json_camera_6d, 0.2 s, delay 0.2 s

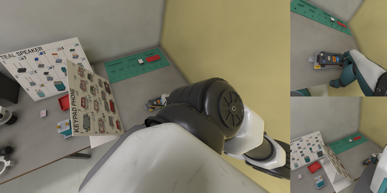R 103 59 699, -6 49 87, 12 -86 49, 53, tips 15 0 124, 15 94 125, 7 43 74, -10 40 66, -22 39 60. Base. Head -50 60. Camera 684, 0 -50 -87
{"arm": {"position": [0.103, 0.059, 0.699], "rotation": [-0.990, -0.139, 0.007, 0.124, -0.860, 0.495], "gripper": 0.053, "thumb": [0.015, 0.000, 0.124], "index": [0.015, 0.094, 0.125], "middle": [0.007, 0.043, 0.074], "ring": [-0.010, 0.040, 0.066], "little": [-0.022, 0.039, 0.060]}, "base": [0.000, 0.000, 0.000], "head": [-0.871, 1.046]}

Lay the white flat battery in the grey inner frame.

{"arm": {"position": [0.103, 0.067, 0.711], "rotation": [-0.990, -0.139, 0.007, 0.124, -0.860, 0.495], "gripper": 0.053, "thumb": [0.015, 0.001, 0.125], "index": [0.015, 0.093, 0.125], "middle": [0.007, 0.043, 0.074], "ring": [-0.010, 0.041, 0.066], "little": [-0.021, 0.039, 0.060]}, "base": [0.000, 0.000, 0.000], "head": [-0.871, 1.045]}
